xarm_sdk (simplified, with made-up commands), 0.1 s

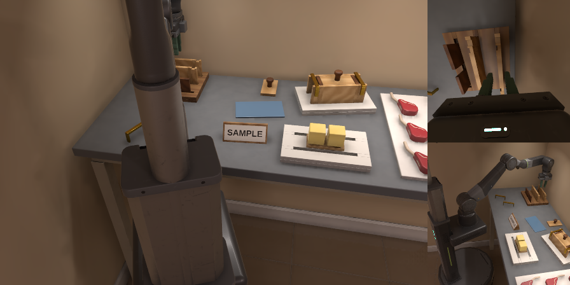R 779 -79 131, 0 0 -100, 92 -40 0, 26. Base. Camera -524 -8 704, 77 -12 -63, -18 -98 -4
arm.set_servo_cartesian([779.3, -78.8, 131.4, 179.9, -0.2, 66.5])
arm.set_gripper_position(198)
base.move(0.0, 0.0, 0.0)

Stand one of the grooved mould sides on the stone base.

arm.set_servo_cartesian([778.0, -80.0, 131.5, 179.9, -0.2, 66.6])
base.move(-0.2, -0.1, 0.0)
